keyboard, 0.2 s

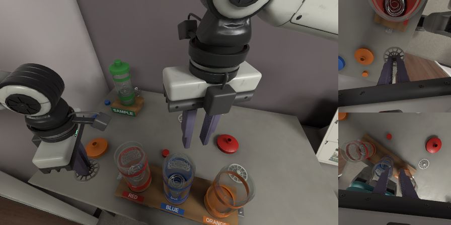R 57 263 177, -1 100 0, 98 1 21, 30. L -233 383 168, -13 99 -2, 20 1 -98, 11. Base. Head 3 45. Camera 513, 0 71 70, 100 0 0

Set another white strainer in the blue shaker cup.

R> d37 f27 w28 L> d22 r54 w1 x11
